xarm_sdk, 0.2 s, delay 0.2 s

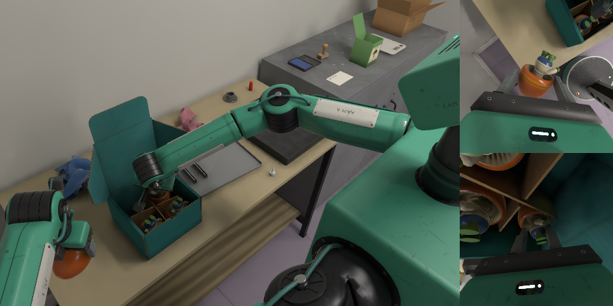R 689 122 94, 40 -29 -87, 73 68 11, 39. L 544 425 229, 22 -12 -97, -67 -74 -6, 76. Base. Camera 31 467 906, 52 -52 -68, -68 -74 4
right.set_servo_cartesian([688.7, 122.3, 94.5, 172.6, 28.9, 129.3])
right.set_gripper_position(300)
left.set_servo_cartesian([544.1, 424.7, 228.9, -176.3, -14.1, -42.9])
left.set_gripper_position(585)
base.move(0.0, 0.0, 0.0)

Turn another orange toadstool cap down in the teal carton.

right.set_servo_cartesian([675.5, 132.7, 125.9, 172.5, 28.0, 128.5])
left.set_servo_cartesian([544.0, 424.8, 229.1, -176.3, -14.1, -42.9])
left.set_gripper_position(525)
